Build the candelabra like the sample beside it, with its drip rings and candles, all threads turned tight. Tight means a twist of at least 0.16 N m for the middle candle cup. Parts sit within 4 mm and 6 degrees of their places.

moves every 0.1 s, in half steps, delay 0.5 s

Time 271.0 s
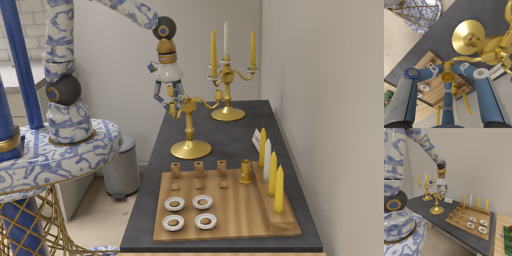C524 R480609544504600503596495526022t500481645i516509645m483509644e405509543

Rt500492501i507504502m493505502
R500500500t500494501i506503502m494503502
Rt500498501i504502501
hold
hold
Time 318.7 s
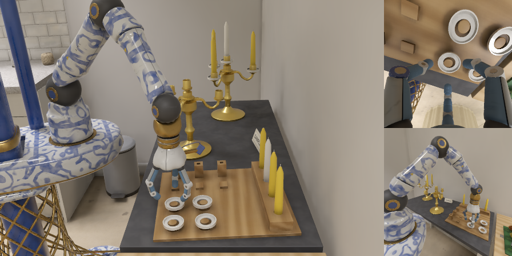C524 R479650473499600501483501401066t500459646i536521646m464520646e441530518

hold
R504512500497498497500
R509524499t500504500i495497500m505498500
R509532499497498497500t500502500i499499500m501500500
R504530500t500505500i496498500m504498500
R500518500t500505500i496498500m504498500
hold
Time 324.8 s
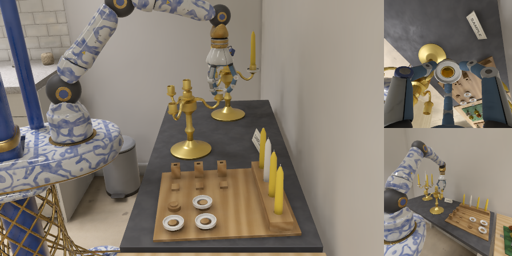C524 R520606572498600499544500410050t500467646i528517646m471518646e443527560

R498510499m513492495
R500510500
R500508500
hold
hold
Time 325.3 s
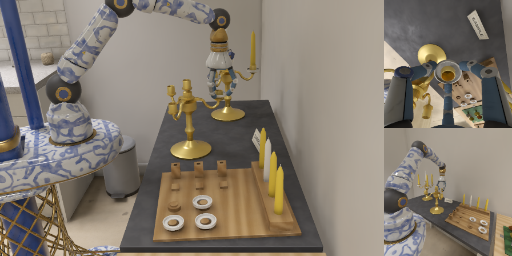C524 R520609572498600499544500410050t500467646i528517646m471518646e443527560

hold
Rt500505499i493496498m507496498
Rt500499500i499500500m501500500
Ri501500500m499500500
Rt500499500i501501500m499501500
Rt500498500i502501500m498501500
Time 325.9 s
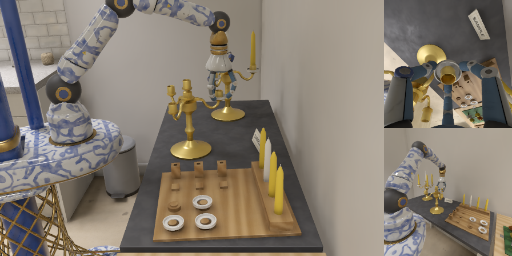C524 R520611572498600499544500410051t500467646i528517646m470517646e443528560

Rt500497500i502501500m498501500
Rt500494500i506503500m495503500
Rm496502500
Rt500496500i505502500m497502500
hold
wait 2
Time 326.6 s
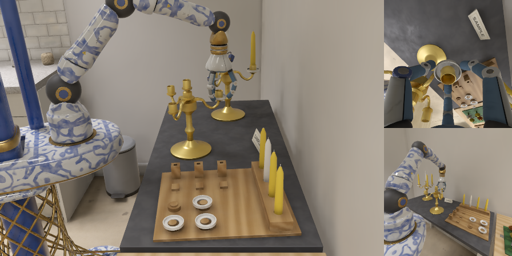C524 R520611572498600499544500410057t500463646i530518646m468519646e443528560

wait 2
R500490500
R500470500
R500448500
R501434498
R502422482500502496500
R503410456497504490500
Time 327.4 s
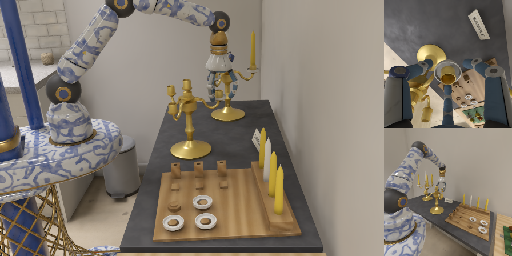C524 R520611572498600499544500410067t500459646i536521646m464521646e443528560

R504416427494508481500
R504438401493512472500
R504464384492516463500
R503484377489518453500
R502498379492520448500
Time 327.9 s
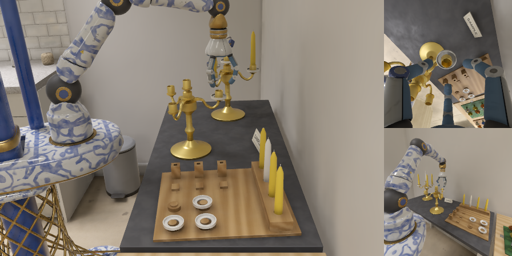C524 R520595569500600498544498410067t500459646i536521646m464521646e440525559

R498508380495522445500
R494514378498524448500
R486516377501524451500
R476518380504522459500
R467520381510520467500
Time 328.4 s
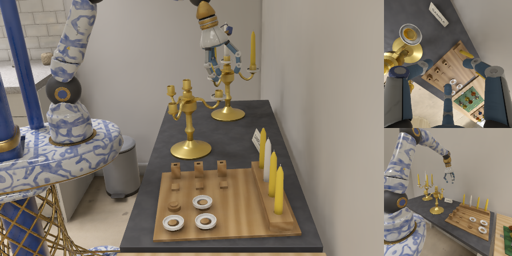C524 R522584541530595490528481406067t500459646i536521646m464521646e425515552

R458520382512520479500t500501500
R449522383515522488500
R440522391518522498500
R434524397523522508500
R430528402525522518500
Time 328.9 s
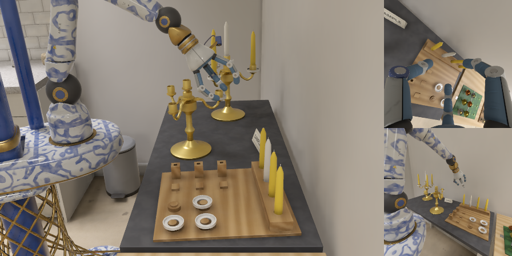C524 R520587510563575481499477403067t500458646i536521646m464521646e408509545

R428532407526522527500
R428544412527522538500
R435560416526524546500e570530449
R445578429525524548500e583544443
R453592438522524549500e594556441
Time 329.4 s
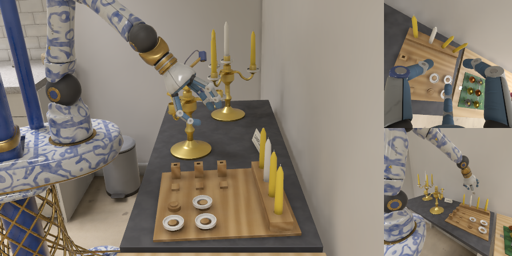C524 R505592480562576481479493403066t500459646i536521646m464521646e407509538

R463606450518520545500
R473614462511516538500
R479618475509512529500
R487622484506508519500
R493612491502506511500
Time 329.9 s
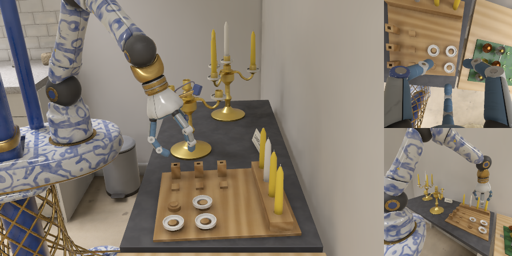C524 R487608460529595492460505409066t500459646i536521646m464521646e421516526

R497592497
R497560501
R497528501
hold
hold
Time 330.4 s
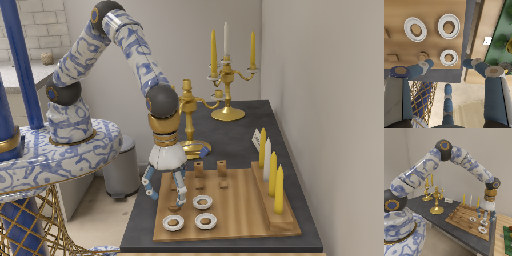C524 R480639452501600501448501414066t500459646i536521646m464521646e443534513

hold
hold
hold
hold
R503514499499498497500t500501500i498499500m502499500
R503526497497498497500t500505499i494496499m506496499
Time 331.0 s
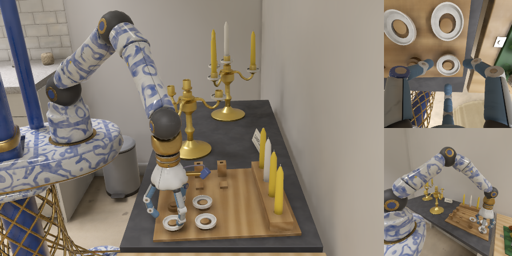C524 R480650452500600500448500415066t500459646i536521646m464521646e447541510

R503532499t500504500i496498500m504498500
R502528501t500504500i496498500m504498500
R500516500t500504501i497498501m503498501
R500506500i497498501m503498501
Rt500504500i496498500m499500500
Rt500499500i496498500
Rt500501500i499500500m501499500
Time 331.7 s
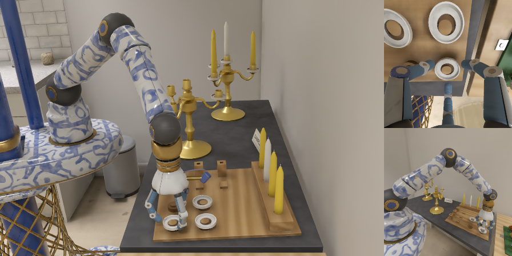C524 R480654451501600499448500414058t500463646i532518646m468519646e448542509

Rt500505498i495497498m508495498
Rt500510497i490494496m514492496
Rt500513496i486492494m517491494
Ri487492495m516491495
Rm515491495
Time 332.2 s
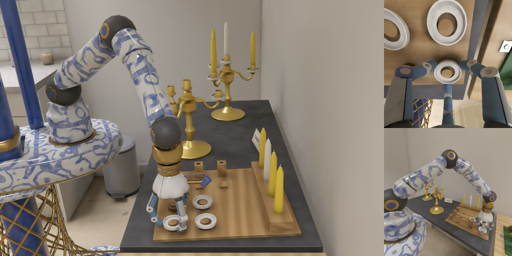C524 R481657451501600499448500414054t500466647i529517647m468519647e449544508

R498496499
R500474500
R499448502
R500418511
R502398524500496500500
R504388542500488500500
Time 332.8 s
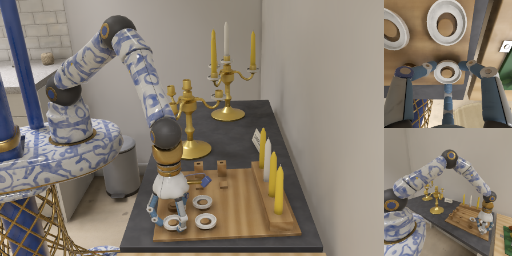C524 R481657451501600499448500414050t500467646i528516646m470518646e449544508

R504394559499480502500
R505404579501468503500
R507416592501458503500
R507430603501448503500
R507440607501440503500
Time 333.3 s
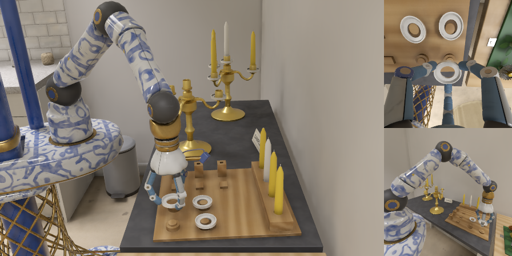C524 R481638455502600498450499413050t500467646i528516646m470518646e444535514

R507448609501438503500
R508452612501438503500
R509454614501438503500
R512456613503438503500
R512456613503438503500
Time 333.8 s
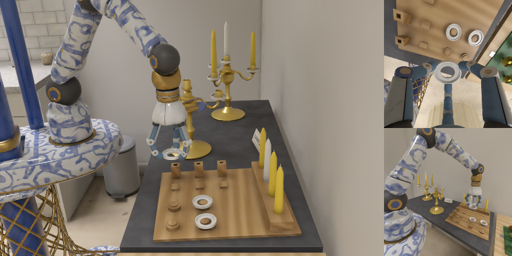C524 R482616477501600498483498402050t500467646i528516646m470518646e431520529

R512456613501438503500i487493496m514490495
R512458613502440501500
R513458614502438501500
R514460612501438503500
R515460614501440503500
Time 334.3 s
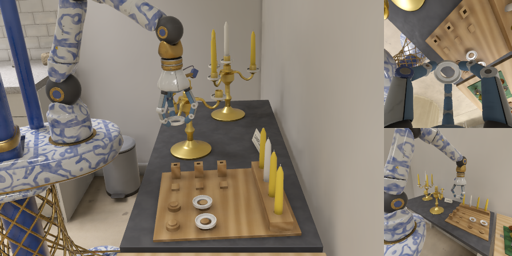C524 R484604506501600499537498407050t500467646i528516646m470518646e417512540

R516462617504448501500
R516464617504454501500
R516470617502466501500
R514482612500478500500
R509508584502488501500
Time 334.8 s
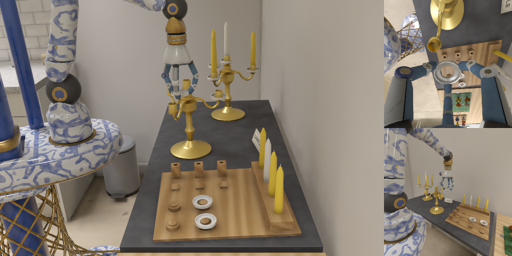C524 R487593536500600498581499441050t500467646i527516646m470517646e409509545

R507530550502494501500
R503526520
hold
hold
R501500498
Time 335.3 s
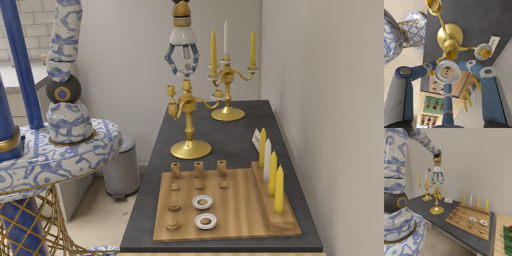C524 R491586566500600499595500470050t500467646i527516646m470517646e412510550

hold
hold
hold
R500500500501500498500
R500504500
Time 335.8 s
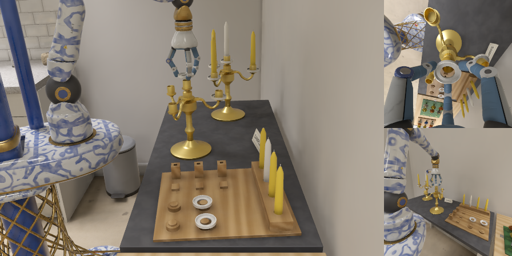C524 R491590570500600500596500471050t500467646i527516646m470517646e414511552

R500506500501500498500
R503506499
R503506499501500498500
R500510500
R500512500
R500512500
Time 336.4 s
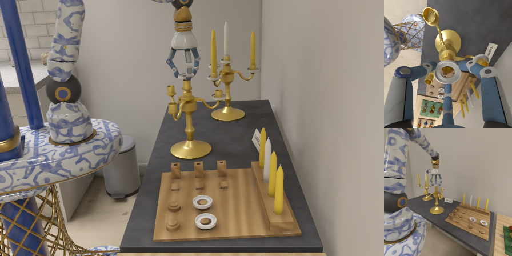C524 R492590570501600500596499471050t500467646i527516646m470517646e414511552

R500510500
R500510500
R500510500
R500512500
R500512500
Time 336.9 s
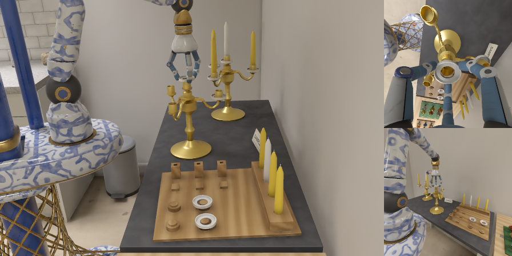C524 R492593570501600500596499471050t500467646i527516646m470517646e414511552

R500512500
R500510500
R500510500
R500512500
R500512500
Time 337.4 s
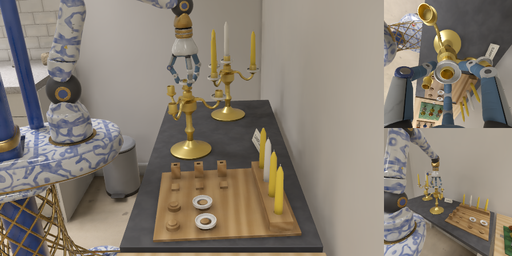C524 R492596570501600500596499471050t500467646i527516646m470517646e415511552

R500508500
Ri488492496
hold
hold
Rt500506498i494496498m507495498
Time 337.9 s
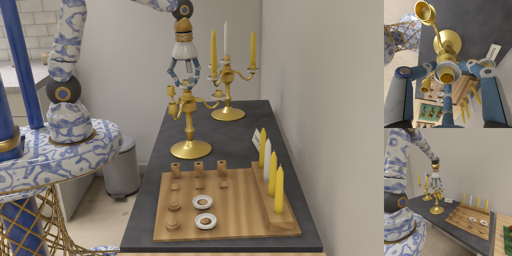C524 R492599570501600500596499471050t500467646i527516646m470517646e416511552

Rt500501500i499500500m500500501
Rt500499500i501501500m499500500
R500502500t500498500i501501500m499501500
Rt500498500i502501500m499501500
Rt500497500i502501500m498501500
Rt500494500i507504500m494503500
Rm496503500
Rt500496500m497502500
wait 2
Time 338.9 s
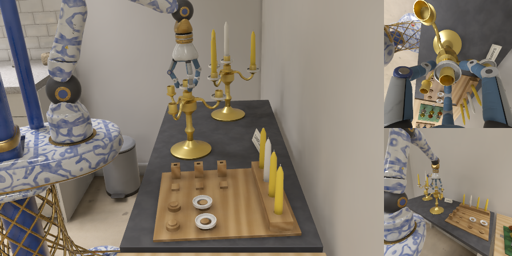C524 R492600570501600500596499471055t500465646i529517646m468518647e416511553

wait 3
R500488500
R500470500
R500452496
R500442487
R506448462500504496500m501500500
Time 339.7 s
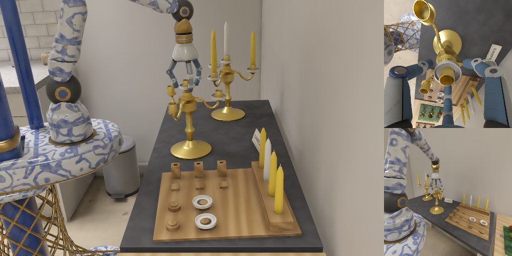C524 R492600570501600500596499471067t500459646i536521646m464521647e416511553

R511468425498508489500
R513490396496514477500
R511506383495520466500
R509516384494526457500
R509524390496530452500
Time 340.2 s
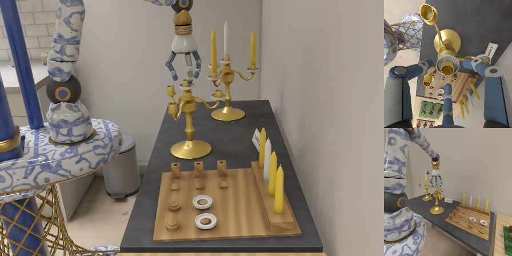C524 R492591569502600500596498471067t500459646i536521646m464521647e413511552

R508528396498532452500
R508532392504534455500
R507536388509534463500
R506540387512534473500
R506542385516534487500
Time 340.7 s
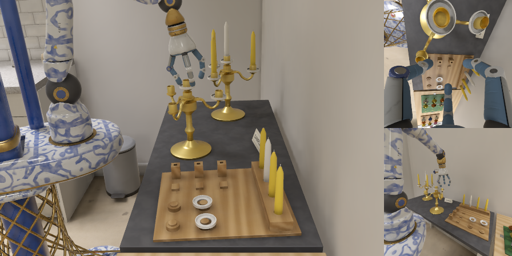C524 R496589544524597496588476458067t500459646i536521646m465521647e402508546

R504544384520534499500
R506550387522534510500
R505558393523534524500
R505566406522534534500
R506574421521534540500
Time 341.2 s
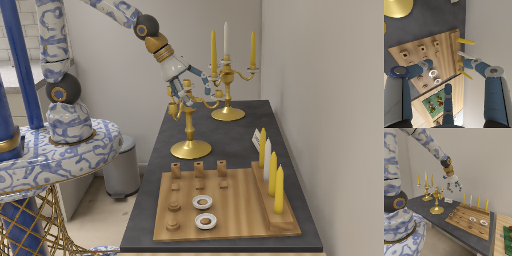C524 R499597515553584489559454433067t500459646i536521646m465521647e396507543

R505584436518530543500
R505600446516528544500
R504608461510524536500
R501614475507518528500
R500602487505510517500
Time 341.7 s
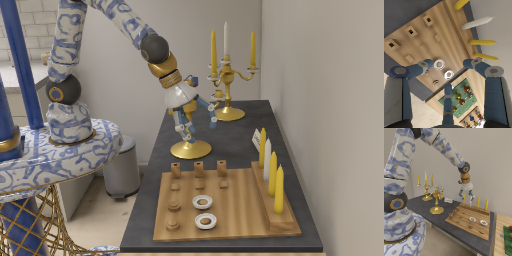C524 R500611487538592491539476411067t500459646i536521646m465521647e421513537

R500586494502504507500
R499554497499502502500
R499524502
R501506503
hold
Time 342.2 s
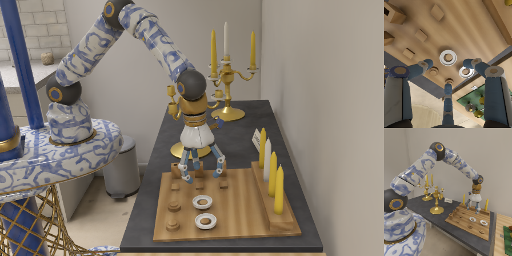C524 R500637475503600500522499402067t500459646i536521646m465521647e450535527

hold
hold
hold
hold
R502512501497500497500t500501500i498499500m502498499
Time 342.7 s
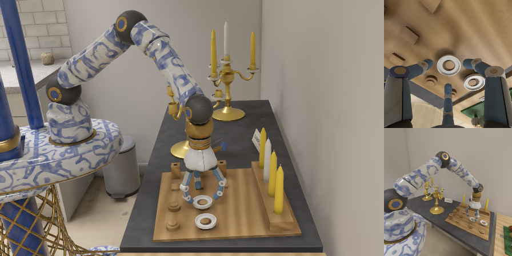C524 R500651474499600501520501402067t500459646i536521646m465521647e456543525

R504524500496498494500t500505499i494496499m507496498
R502530501t500505500i496498500m504497500
R501528498i496498500m503498500
R500518500t500504501i497498501m502498501
Rt500504500i497498500m503498500
Rt500505500i496498500m504498500
Rt500500499i499499500m500501500
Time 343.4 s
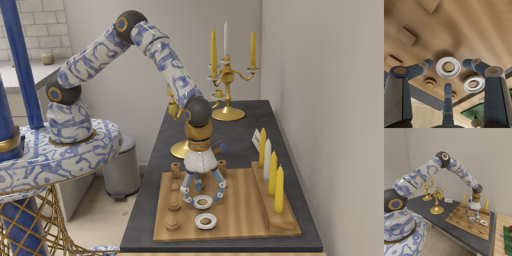C524 R500653474501600499520499402063t500460646i534520646m467519646e456543525

Rt500504499i495497499m505497499
Rt500508498i489494497m510493497
Rt500512497i485492495m515491495
Ri486492495
hold
